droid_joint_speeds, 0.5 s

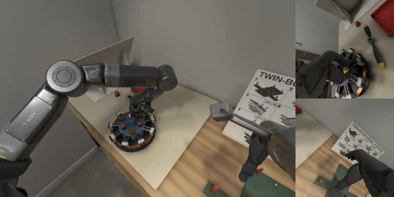R joints 114 49 -66 103 -103 99 -131, 528 -232 1074, 0 0 -100, 100 0 0, 96, tips 15 -12 123, 21 106 124, 4 106 125, -13 107 122, -28 104 102. L joints 128 6 -130 60 124 -115 144, 531 152 939, -23 -8 -97, 35 -94 -1, 16, tips 15 -31 124, 24 -62 125, 6 -63 125, -10 -40 62, -21 -40 55. Torso joints 177. Base. Camera 282 -162 1398, 51 53 -68, 67 -74 -8

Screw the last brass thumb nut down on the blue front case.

[-0.01, 0.00, -0.01, 0.00, -0.01, -0.01, 0.00, 0.00, 0.000, 0.000, 0.000, 0.000, 0.000, 0.000, 0.000, 0.000, 0.000, 0.000, 0.000, 0.000, 0.000, 0.000, 0.000, 0.22, 0.24, 0.15, 0.84, -0.72, 0.57, -0.96, 0.99, -0.001, 0.001, 0.002, 0.000, 0.000, 0.000, 0.000, 0.000, 0.000, 0.000, -0.002, -0.006, -0.001, -0.002, -0.007, 0.004, 0.000, 0.000, 0.000]
